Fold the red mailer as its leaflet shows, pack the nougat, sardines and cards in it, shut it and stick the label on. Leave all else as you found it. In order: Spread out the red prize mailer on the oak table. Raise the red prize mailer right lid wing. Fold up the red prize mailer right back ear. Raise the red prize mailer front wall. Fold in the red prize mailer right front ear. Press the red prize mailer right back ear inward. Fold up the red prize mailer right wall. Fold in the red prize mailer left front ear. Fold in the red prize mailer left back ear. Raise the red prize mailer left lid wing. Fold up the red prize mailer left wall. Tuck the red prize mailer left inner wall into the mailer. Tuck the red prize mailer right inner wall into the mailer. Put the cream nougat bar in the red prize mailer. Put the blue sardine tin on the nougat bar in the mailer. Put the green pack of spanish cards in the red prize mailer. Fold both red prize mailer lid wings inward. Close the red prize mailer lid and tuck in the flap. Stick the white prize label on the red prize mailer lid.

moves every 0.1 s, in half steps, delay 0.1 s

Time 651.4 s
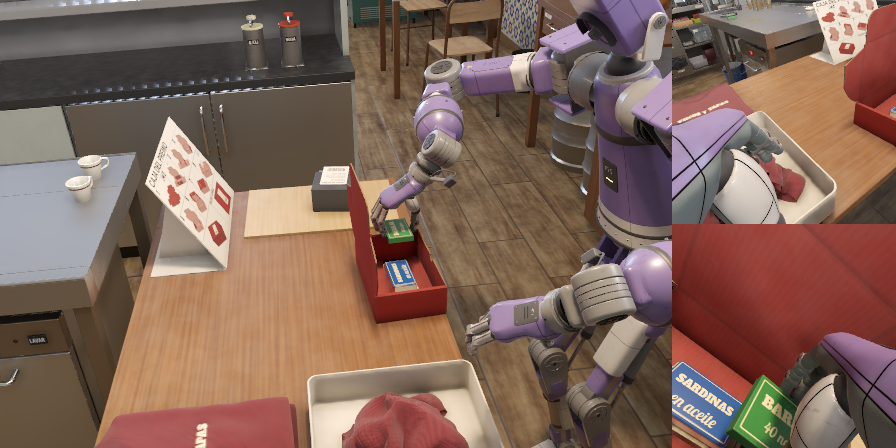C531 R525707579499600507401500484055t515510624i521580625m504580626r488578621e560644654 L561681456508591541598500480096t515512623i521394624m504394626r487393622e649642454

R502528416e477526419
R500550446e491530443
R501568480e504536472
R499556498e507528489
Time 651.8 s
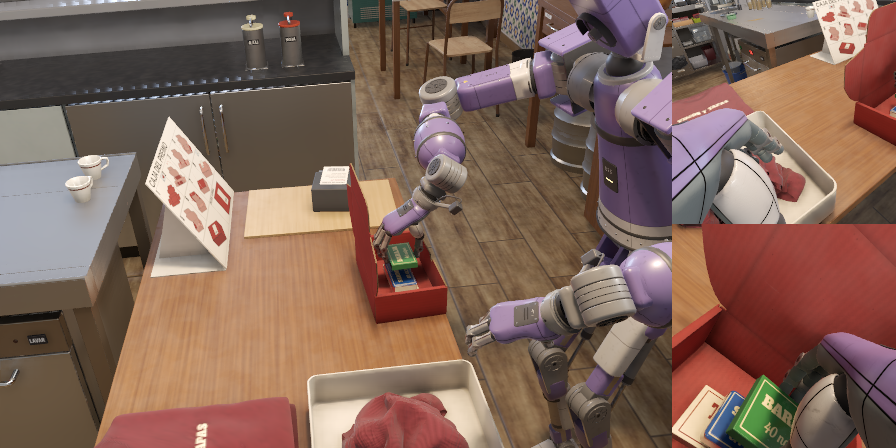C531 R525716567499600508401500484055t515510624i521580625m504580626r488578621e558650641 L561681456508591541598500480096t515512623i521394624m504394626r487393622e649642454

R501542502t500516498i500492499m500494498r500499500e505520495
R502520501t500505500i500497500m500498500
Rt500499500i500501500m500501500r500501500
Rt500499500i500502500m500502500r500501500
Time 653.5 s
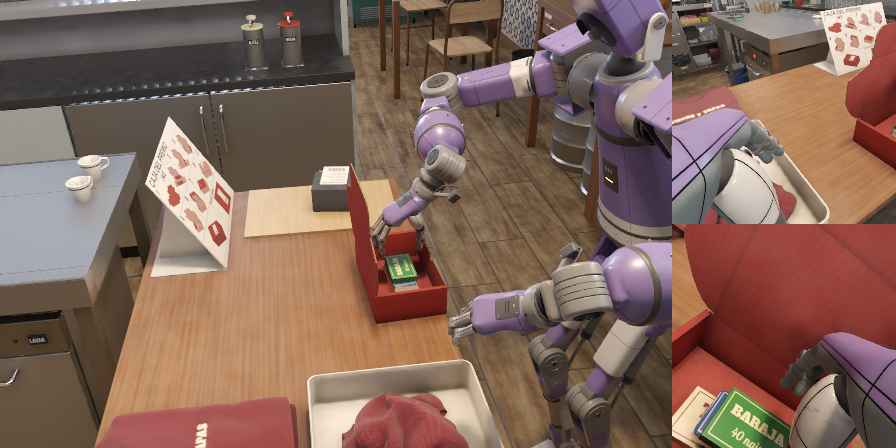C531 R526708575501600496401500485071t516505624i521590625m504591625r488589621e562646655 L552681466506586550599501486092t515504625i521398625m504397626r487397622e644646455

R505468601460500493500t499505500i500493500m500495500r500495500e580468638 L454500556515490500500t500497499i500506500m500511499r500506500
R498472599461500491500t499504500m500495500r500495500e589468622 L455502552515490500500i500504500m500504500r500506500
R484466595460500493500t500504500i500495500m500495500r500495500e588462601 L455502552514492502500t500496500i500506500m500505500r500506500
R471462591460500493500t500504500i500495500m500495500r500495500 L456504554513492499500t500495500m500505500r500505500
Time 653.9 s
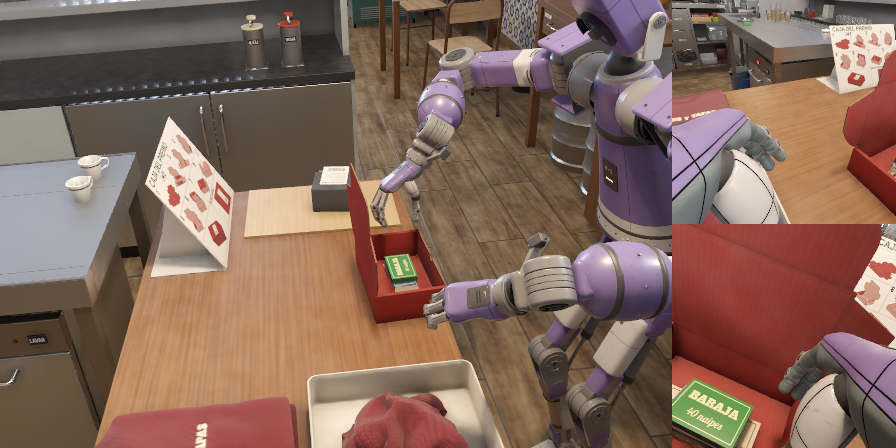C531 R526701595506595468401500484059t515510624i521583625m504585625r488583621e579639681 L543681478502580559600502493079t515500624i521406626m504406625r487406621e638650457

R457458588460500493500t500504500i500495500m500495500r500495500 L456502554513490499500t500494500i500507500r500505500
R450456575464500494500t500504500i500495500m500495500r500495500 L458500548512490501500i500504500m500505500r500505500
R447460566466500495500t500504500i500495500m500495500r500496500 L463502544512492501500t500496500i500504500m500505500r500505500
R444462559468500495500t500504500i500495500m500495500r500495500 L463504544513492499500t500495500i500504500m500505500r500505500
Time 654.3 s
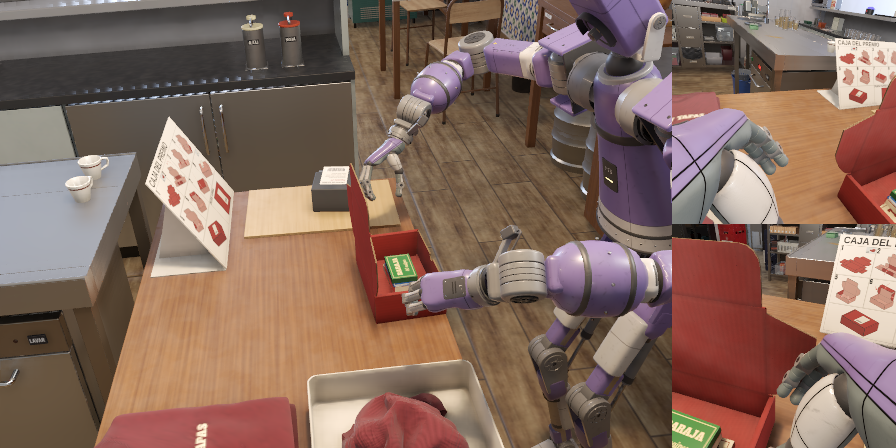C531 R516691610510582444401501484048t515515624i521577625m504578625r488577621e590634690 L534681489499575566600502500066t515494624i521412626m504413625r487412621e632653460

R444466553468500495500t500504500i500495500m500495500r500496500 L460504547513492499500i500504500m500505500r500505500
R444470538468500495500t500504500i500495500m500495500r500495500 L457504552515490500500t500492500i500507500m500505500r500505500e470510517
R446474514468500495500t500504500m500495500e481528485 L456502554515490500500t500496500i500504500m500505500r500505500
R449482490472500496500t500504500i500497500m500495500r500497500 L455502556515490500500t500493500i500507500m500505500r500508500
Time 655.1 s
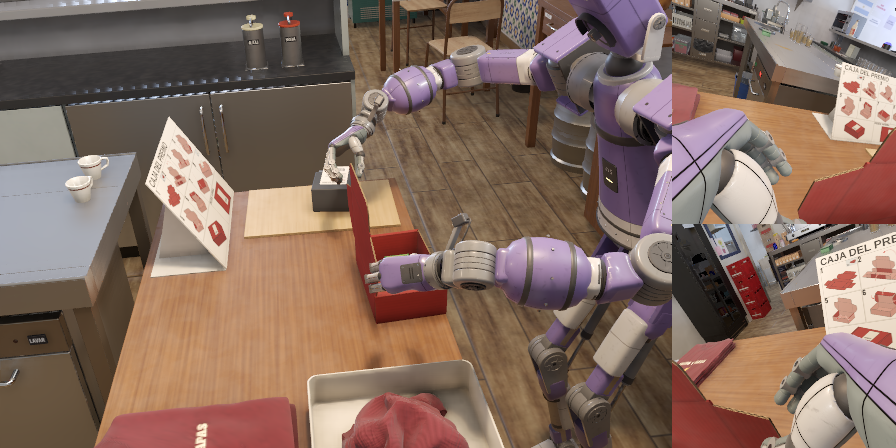C531 R497682613514558419401501484030t515523624i521568625m504569625r488570621e582642683 L515682511490559580599500513038t515480624i521427626m504426625r487427622e618660469

R502500501t500506499i500497500m500498500 L482500528t500496500i500504500m500505500r500504500
Rt500499500i500502500m500500501 Lm500501500
Rm500499500 Lt500499500m500501500r500501500
Ri500502500m500501500 L501502498t500498500i500502500m500501500r500501500
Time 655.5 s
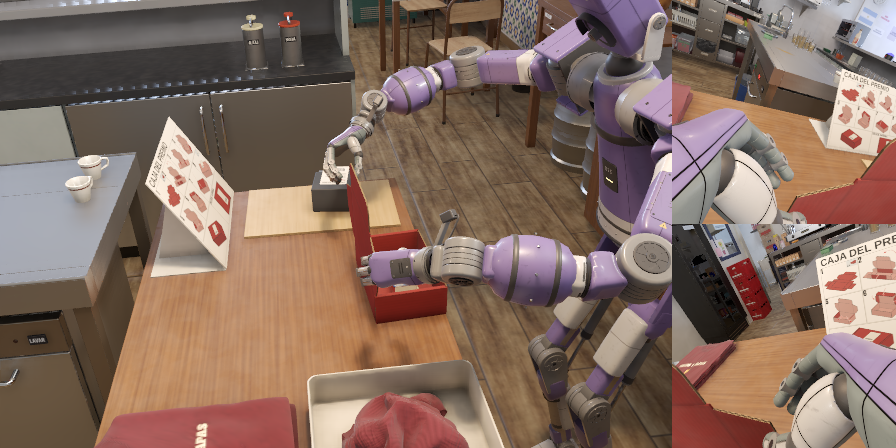C531 R497682613513558419401500484027t515526624i521568625m504569626r488570621e582642683 L512682515488557581599500515031t515476624i521431626m504429625r487430621e616661471

R500500500 Lt500499500i501500500
Re504514499
Re507526498 Li500499500
Re507532496
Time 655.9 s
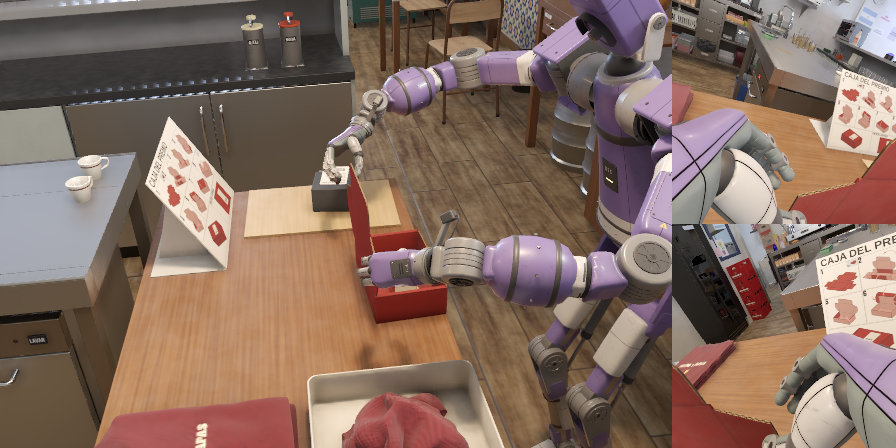C531 R497682613513558419401501484029t515525624i521569625m504569625r488570621e583644683 L512682515488557581599500515030t515475625i521431626m504431625r487431621e617661471

Re506532493
Re506534493
Re507534491
Re507538489
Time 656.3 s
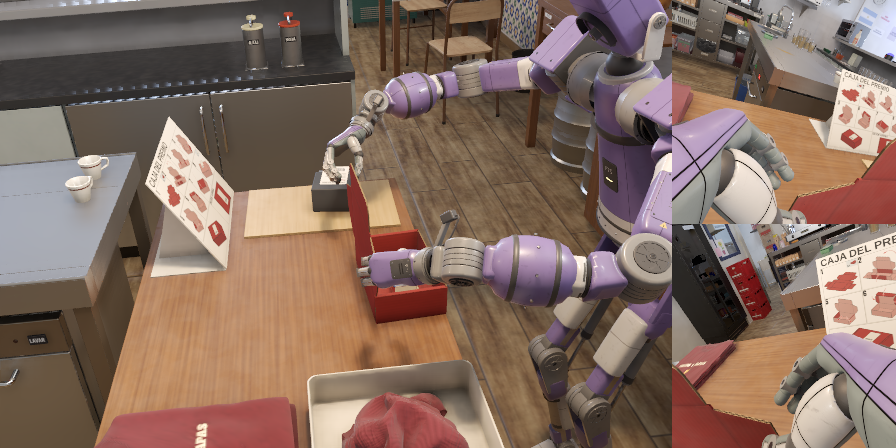C531 R497682613513558419401501484029t515525624i521569625m504569625r488570621e584651682 L513683515488557581599500515030t515475625i521431626m504431625r487431621e617661471

Re506538487
R501502498e505542483
Re506544479
Re505546474
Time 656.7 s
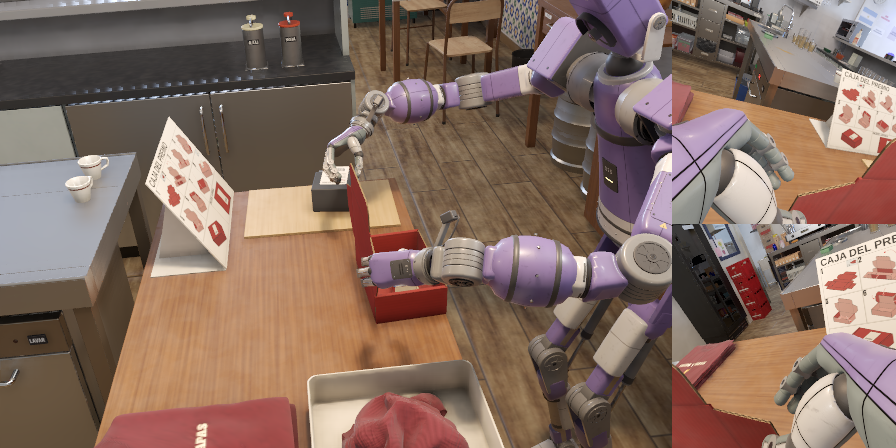C531 R497682613513558419401500484029t515525624i521569625m504569625r488570621e585660678 L512682515488557581599500515030t515475625i521431626m504431625r487431621e617661471

R500502500e503544474
Re503528482
hold
hold
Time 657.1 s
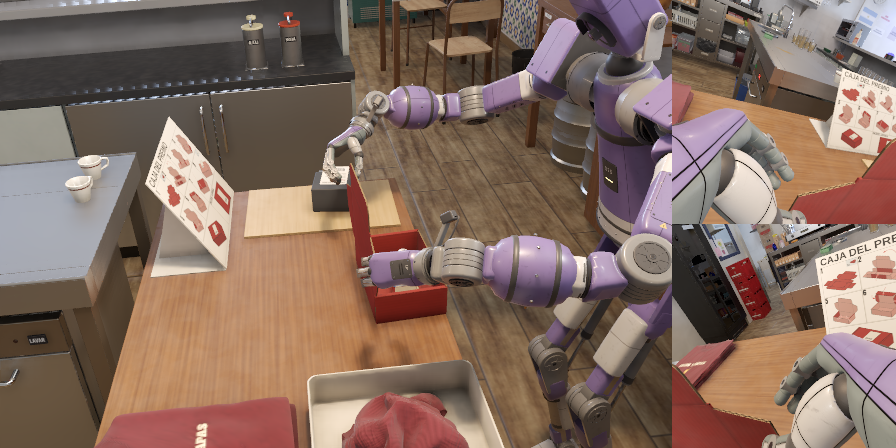C531 R497682613513558419401501484029t515525624i521569625m504569625r488570621e586666674 L512682515488557581599500515030t515475625i521431626m504431625r487431621e617661471

hold
R500500500
R501504496 L498504506
R502516478 L496516522
R505528460 L493528540
R505534452 L491534547
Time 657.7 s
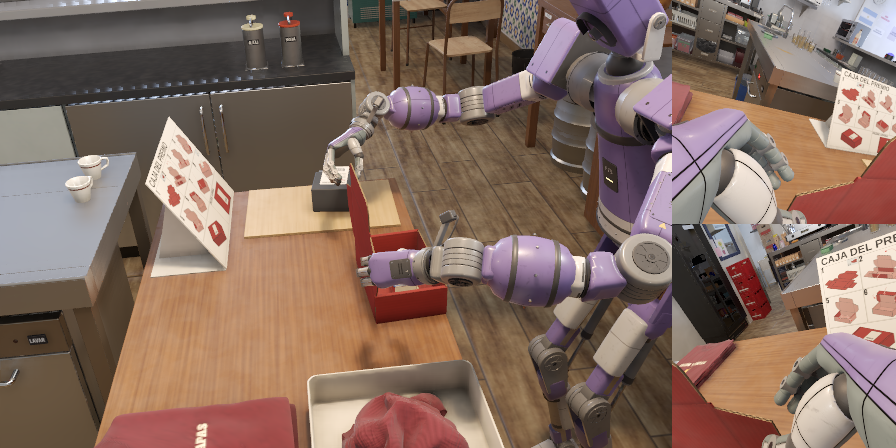C531 R497684610513558419401501484029t515525624i521569625m504569625r488570621e586668673 L512684518488557581599500515030t515475625i521431626m504431625r487431621e616662473

R503530459 L491528541
R503516476 L496518524
hold
R500500500
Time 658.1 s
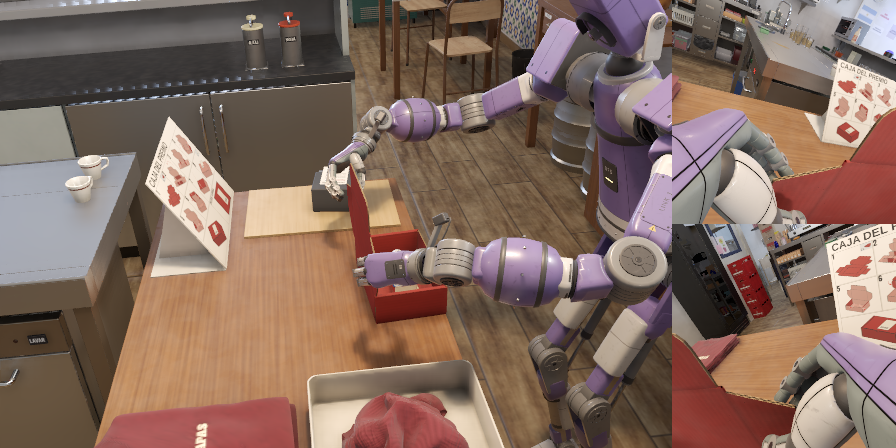C531 R498689603513558419401501484029t515525624i521569625m504569625r488570621e585670671 L511689525488557581599500515030t515475625i521431626m504431625r487431621e614664475

Rt500503500i500497500m500496500r500496500 Lt500496500i500505500m500504500r500504500
R500500500t500504500i500496500m500495500r500495500 Lt500495500i500506500m500505500r500505500
Ri500495500m500495500r500495500 Lt500495500i500506500m500505500r500505500
Rt500503500i500495500m500495500r500495500 Lt500495500i500506500m500505500r500505500
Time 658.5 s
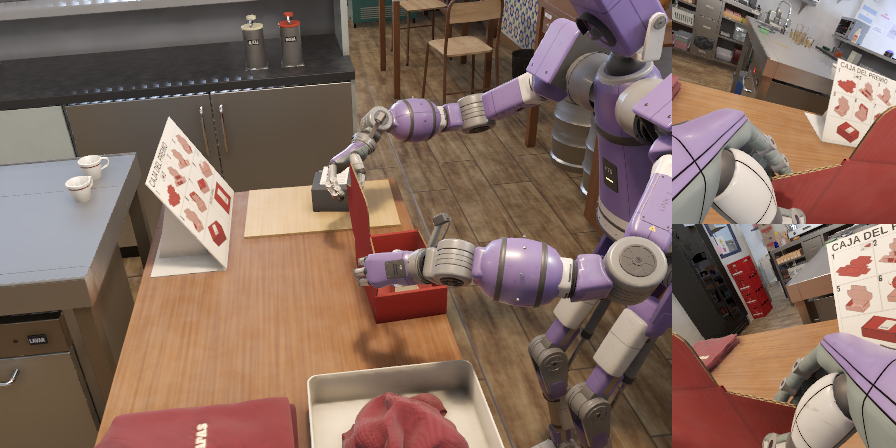C531 R498689603513558419401501484023t515528624i521566625m504565625r488566621e585670671 L511689525488557581599500515021t515472625i521436626m504435625r487435621e614664475

Rt500503500i500495500m500495500r500495500 Lt500496500i500506500m500505500r500505500
Rt500503500i500495500m500495500r500495500 Lt500495500i500506500m500505500r500505500
Rt500503500i500495500m500494500r500495500 Lt500495500i500507500m500505500r500505500
Rt500503500i500495500m500494500r500495500 Lt500495500i500507500m500505500r500505500
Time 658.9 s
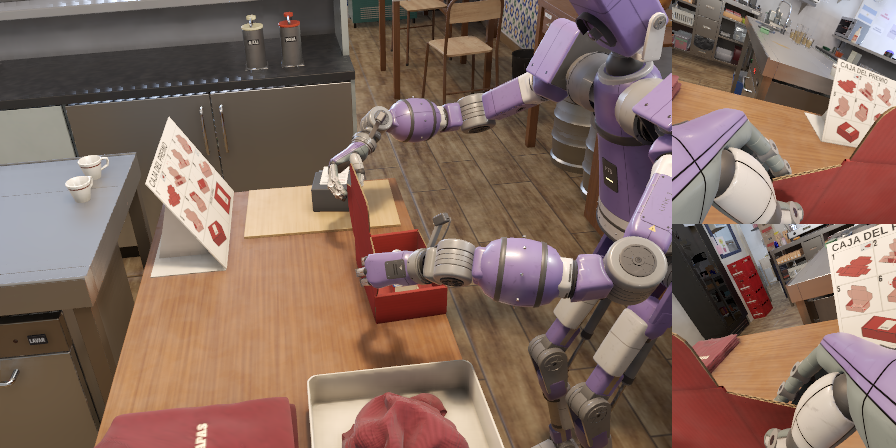C531 R498689603513558419401501484013t515531624i521559625m504559626r488560622e585670671 L511689525488557581599500515010t515466625i521442626m504441625r487441622e614664475

Rt500503500i500495500m500494500r500495500 Lt500495500i500506499m500505500r500505500
Rt500504501i500495500m500494500r500495500 Lt500495500i500502499m500505500r500505500
Ri500495500r500495500 Lt500498499i500504499m500501500r500505500
Rt500505500i500496500 Lt501485494i499511496m500503498r500506500
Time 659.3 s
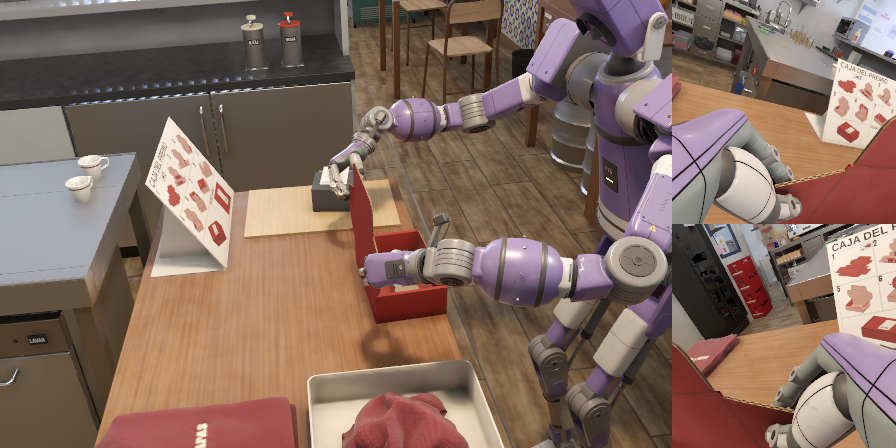C531 R498689603513558419401501484003t515535625i521554626m504552626r488554622e585670671 L511689525488557581599500515001t515462625i521447626m504446626r487447622e614664475

Rt500505499 Lt503473487i498519492m500506496r501505498
Rt501511496i500494497m500496497r500495500 Lt504466482i498521489m501508495r501506497
Rt502523491i499487494m501492496 Lr501507497
Rt504534483i498481490m501489494r501494497 Lt504467483i497522490r501506497
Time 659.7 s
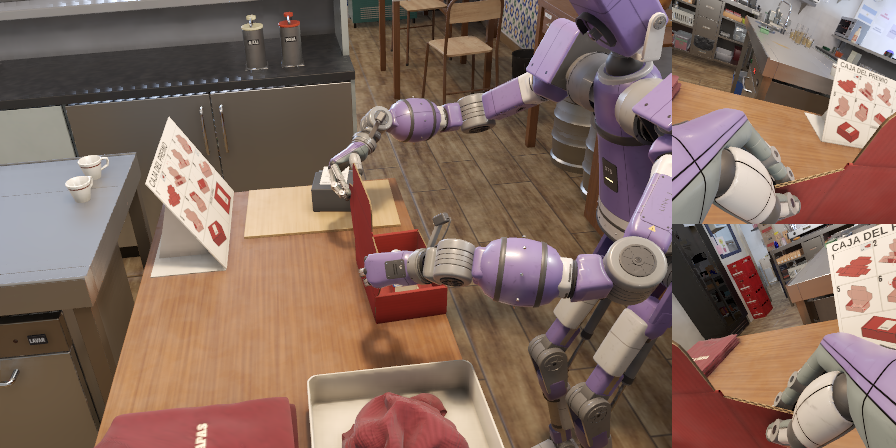C531 R498689603513558419401501484000t516537625i521551625m504551625r487550622e585670671 L511689525488557581599500515000t516460624i521449626m504448624r487449622e614665475

R502500501500506500500t504534482r501493497 L502500499501494498500m500507497
R510502503501520498500m501490494r501494497 L508500500499480498500i498523489r502506497
R518502503501532498500 L517502505498468499500i497522489r501505498e531484469
R522502502500538500500t504533483i498481490 L523502508500464500500
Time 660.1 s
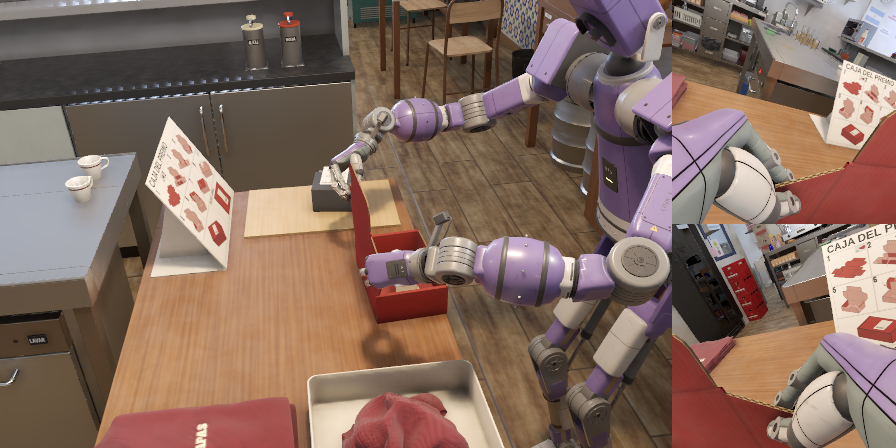C531 R499689603506558419400501493000t516538624i521550625m506550625r487549622e590670675 L511689525481558579597499524000t516461624i521449626m505448624r487449622e618663472

R523502498500538500500t503533483r502493497 L524502511502462501500
R522500496498538499500 L520502512502462501500
R522500494498538499500 L518502511500462500500r502507497
R523500492498538499500 L517502513500460500500
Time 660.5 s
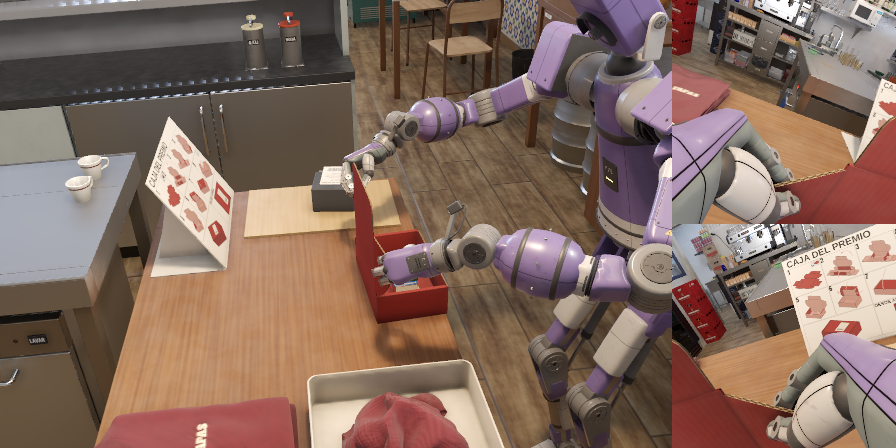C531 R502689603483558420402500520000t516538624i521550625m507550625r488549622e598673678 L515689526460558571587500549000t516461624i521449626m504448624r487449622e625670473

R523500492498540499500 L519502515500460500500e514556541
R524502490498540501500 L517502519502462501500e506552545
R525502486498538501500 L519502522502462501500e502552552
R526502482498540501500 L520504526502460501500e498554562
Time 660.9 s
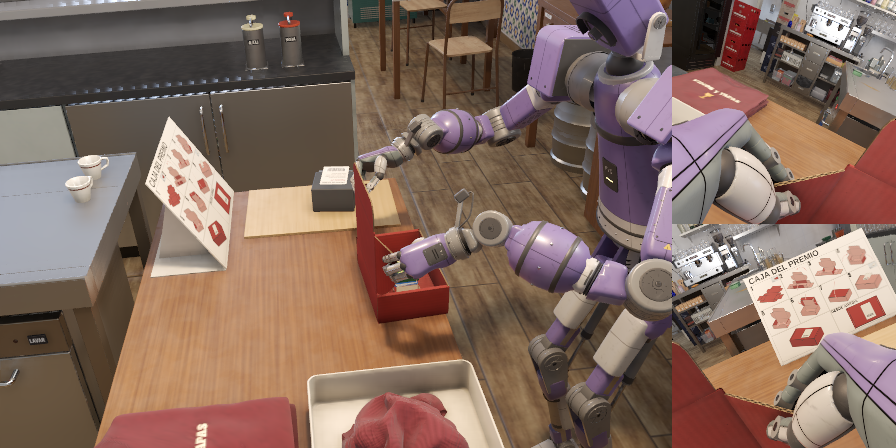C531 R507689602461557428412499547000t516538624i521550625m507550625r488548622e606687667 L518689528441557557570501571000t516461624i521449626m504448624r488449622e627681482

R527504478498538501500 L519504530501462502500e494548567
R528506474498538501500 L520506534501462502500e493544571
R528508473497534503500 L519508536501466504500
R527510470497530503500e526536426 L519510538503470505500
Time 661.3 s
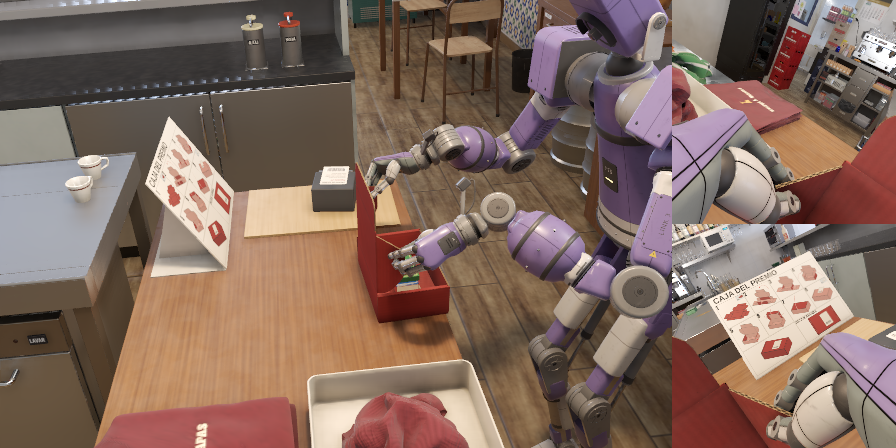C531 R511689599441555441428497569000t516538624i521551625m507550625r488546621e612697651 L522689533426555539548503588000t516460624i521448626m504449624r488451622e626690495

R527512468496524505500e526528437 L517512538502474507500m500505497
R527516470496520507500 L517516536500480508500
R526520472496516507500m498488494 L516520533500484508500
R525526476496510507500 L517524530500490508500
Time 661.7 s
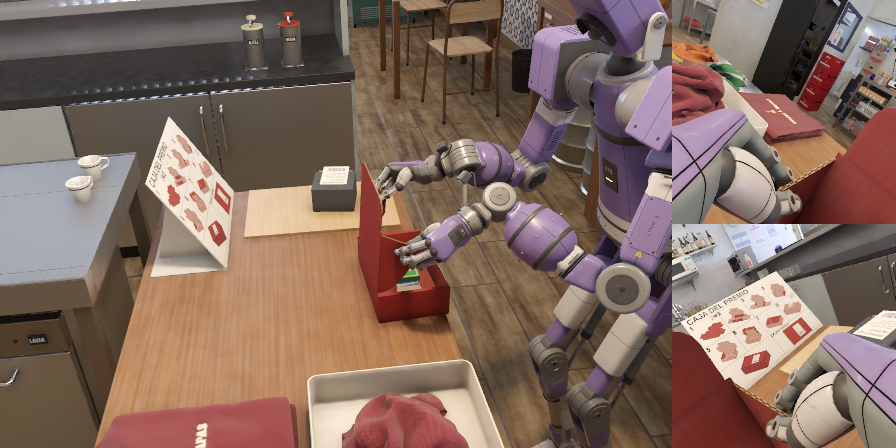C531 R516691596428550453443495582000t517538624i521552626m507551625r488545621e619702640 L525691537417550524530505595000t517460624i521446627m504449624r488453621e627696506

R524530480495504509500 L518530526499494510500
R525536484495500511500t502532484i498478490m500489495 L521536522499500510500t502469483r500502499
R527540487494496513500 L522540518499504512500
R527544491495494517500 L525544515498506514500e536508489
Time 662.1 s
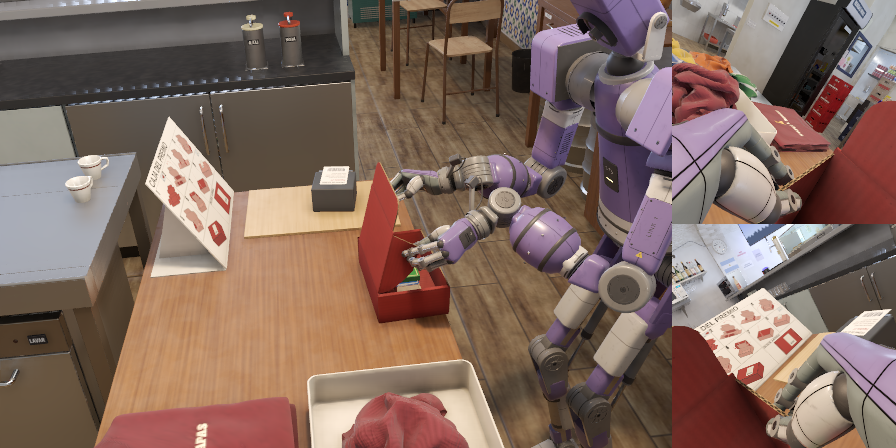C531 R521694595420540456449491586000t517540624i521554626m502550625r488545621e629704638 L530694539410541517523509597000t518459624i522445627m504448624r488453621e634699508

R526546495495494519500t501530484m503491495 L524544511498506516500t500470484
R521546498493492519500e548494515 L521544508498506514500
R516546500493492517500t500530485i498476488e535492516 L517544505499506512500
R513544504494492515500i498474487m502489494e525492513 L513542504497506510500
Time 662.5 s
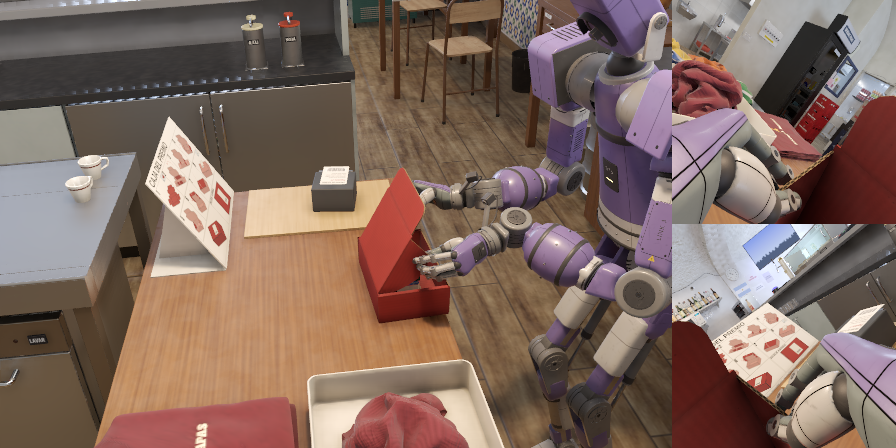C531 R526700597415525454449485585000t517540623i521554626m503551626r488546621e640702641 L535700540406528518522514596000t517459624i522445627m504448624r488452621e641700506

R510540503495492511500i498476488 L512540501496506507500t500480491i498518493m500504498r500502499
R505528497497494503500 L504528501498506501500t500495499i499504499m500501500r500501500
Lt499500500i499499500m500499500r500498500
R497514497 Lt499501500i499499500m500498500r500497501
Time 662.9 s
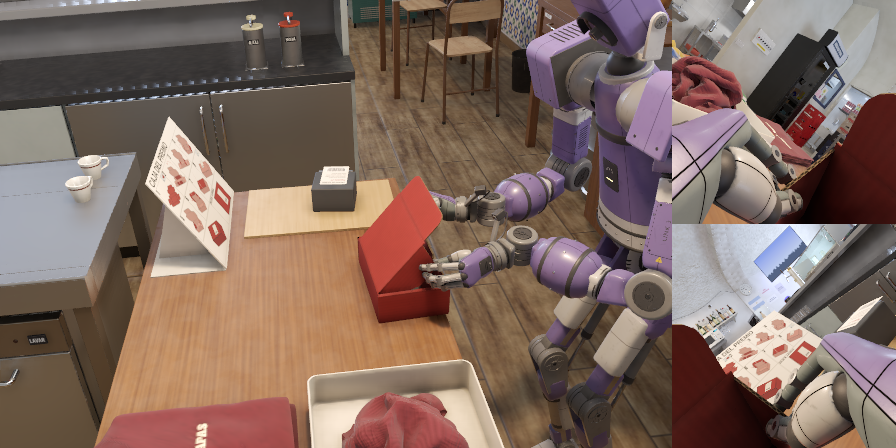C531 R529704597414515451449482584000t517539624i521553626m501550625r488546621e642702642 L538705540404521520523518596000t519461624i523444627m504448624r488454621e643700505

Lt499501499i499498500m500497500r500496500
Lt499502499i500495500m500497500r500496500
L496506501501500498500t498507500i500492499m500493501r500492500
Rt499531485i498476488 Lt498512500i500486497m500489501r500488500
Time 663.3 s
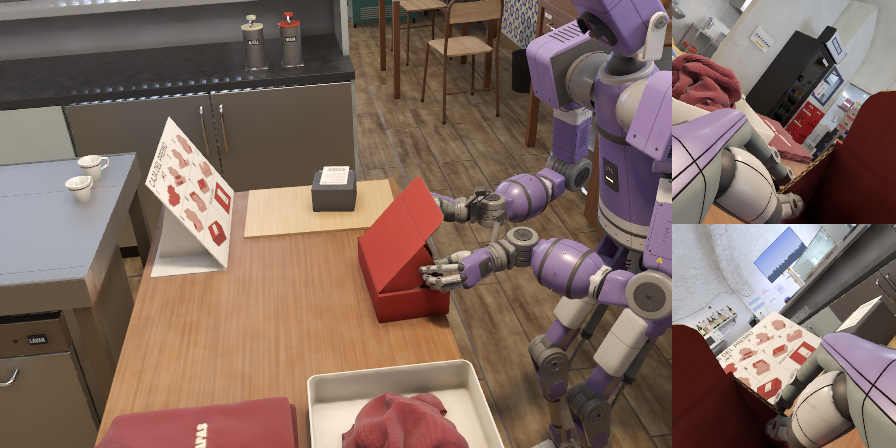C531 R529704597414515451449482584000t517539624i521553626m501550625r488546621e643702642 L538705540405523520524517595005t518463624i522442628m504444624r488449621e643700504

L498502499t498509501i499487498m500491501
Lt499504500i499496498r500491501
Lt499500500i499502500
Li500504500
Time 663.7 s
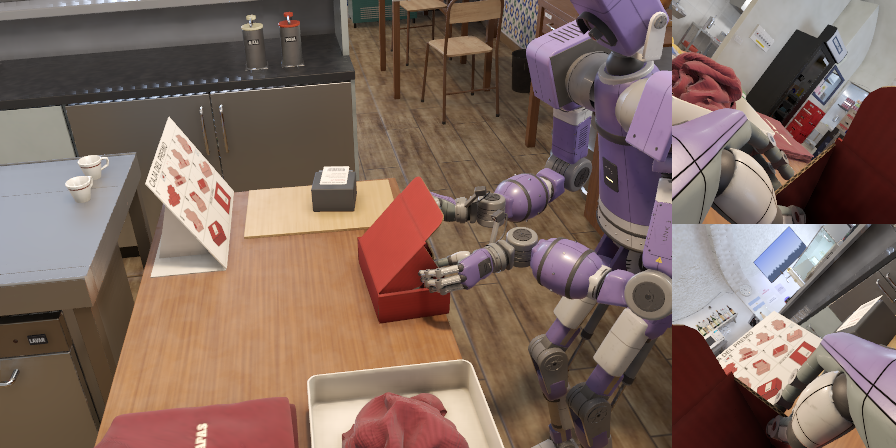C531 R529704597414515451449482584000t517539624i521553626m501550625r488546621e642702642 L538706540405523520524517596025t516472624i521431625m504434625r488436621e643700505

hold
Rt498531485i498476488m503489494 Li500501500r500499500
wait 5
L496502499
Rt497531485m503489494
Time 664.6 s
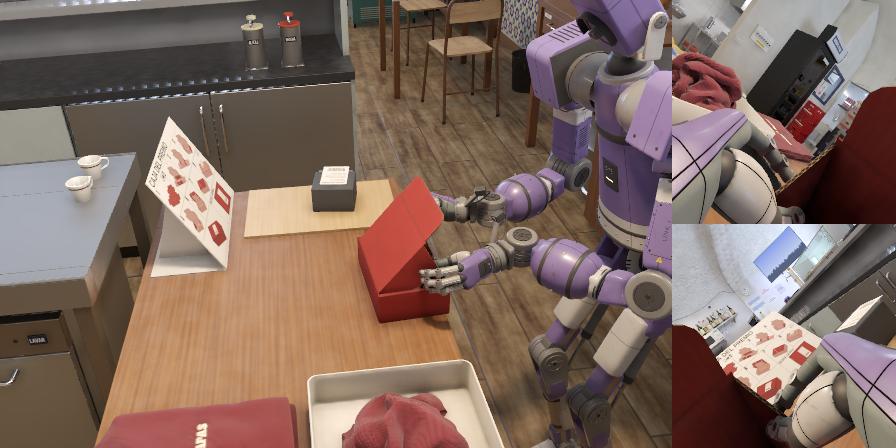C531 R529704597414515451449483584000t517539624i521553626m502550625r488546621e642702642 L538706540405523520524517596023t515472624i521434625m504434625r488434622e643700505

hold
hold
L527504499
Rt497531484m504488493 L554508492t500503500i500498500m500497500r500497500
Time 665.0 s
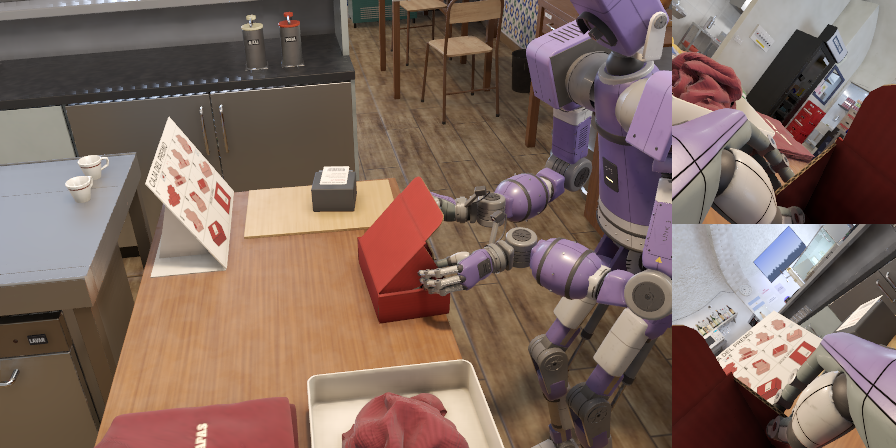C531 R529704597414515451449483584000t516539624i521553626m502550625r488546621e643702642 L538706540405523520524517596023t515472624i521434625m504434625r488434622e645700504

L558504468e549490459
R497514495501498496500 L543492443499500498500t500503500i500497500m500497500e540478438
L512482433491506493500t500504500i500496500m500496500r500497500
L486474438485512488500i500497500m500497500
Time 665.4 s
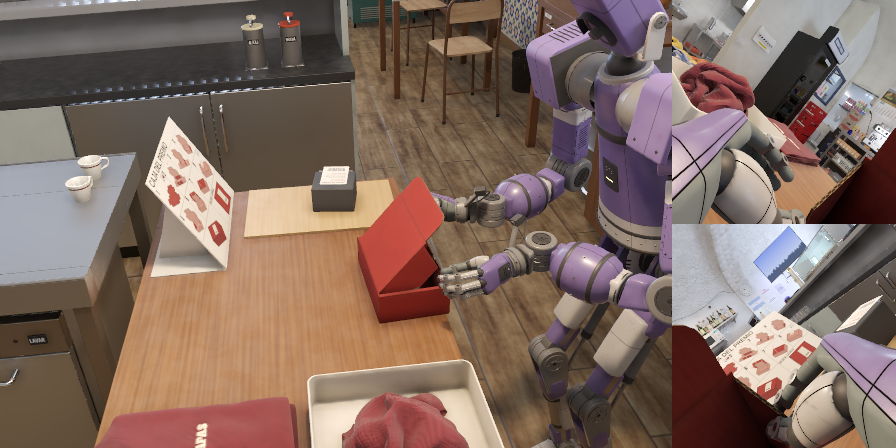C531 R529704597414514451449482584000t516539624i521553626m502550625r488546621e642702642 L548706532405524521525518595029t515475624i521431625m504431625r488431622e653696493

R497512497502496494500t496531485 L464466449478514482500t500504500i500496500m500496500r500496500
L453462460475516479500i500498500m500498500
L449460474473518478500t500504500i500496500m500496500r500496500e456456449
L450454484473520478500i500498500m500498500e447452452
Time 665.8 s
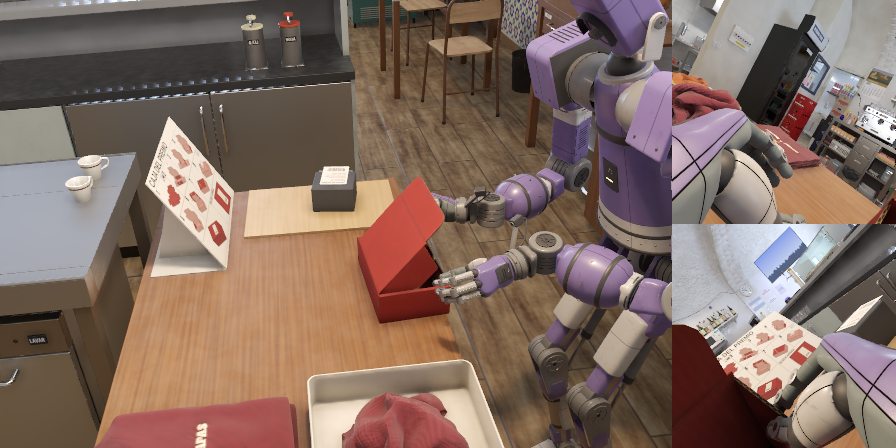C531 R528704597414515451449482584000t516539624i521553626m502550625r488546621e642702642 L541699522412540525538528588037t515479624i521427625m504427625r488427622e647687481

L453450497471520477500t500505500i500496500m500496500r500496500
L455448513473520476500t500503501i500498500m500498500
L455444527473518476500t500505501i500495500m500495500r500495500
Ri497475487m504487492r500497498 L460444539473518478500t500502500i500498500m500498500r500498500
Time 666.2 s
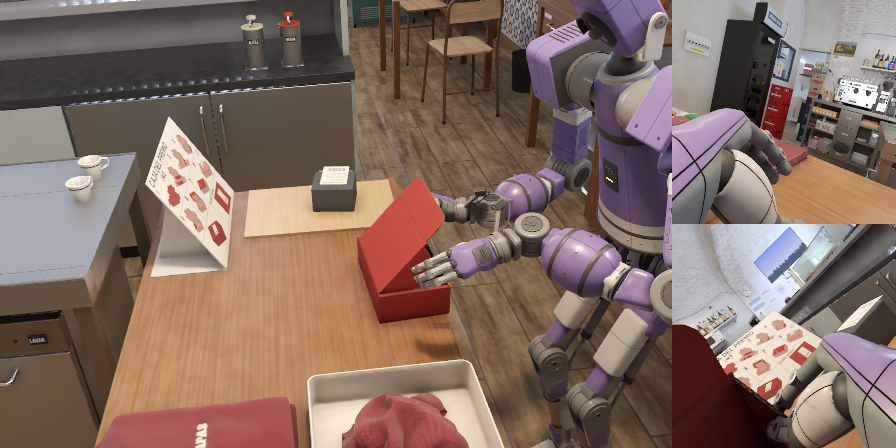C531 R528704597414515451449482584000t516538624i521553626m502550625r488546621e642702642 L532689523424559527555537575046t515484624i521423625m504423626r488422622e633679476

L467448551471520477500t500504500i500495500m500495500r500495500e415464508
L471454559471520476500t500501500i500498500m500499500r500499500e413460515
L477458568473520476500t500505500i500495500m500495500r500495500e413464530
L483464576473520478500t500502500i500498500m500498500r500498500e416468543
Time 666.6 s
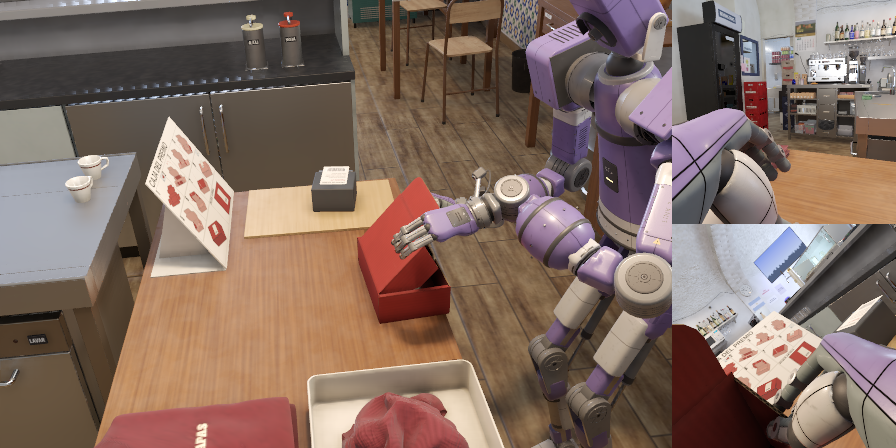C531 R528704597414515451449482584000t516538624i522552626m502549625r488546621e642702642 L526679534439576523571540558053t515487625i521419625m504419626r488418622e615671480

L487472586473518478500t500505500i500495500m500495500r500495500e414470555
L489474592475518479500e414466565
Rt495531484 L491480601475518479500e417464577
L492486604475518479500e425464585
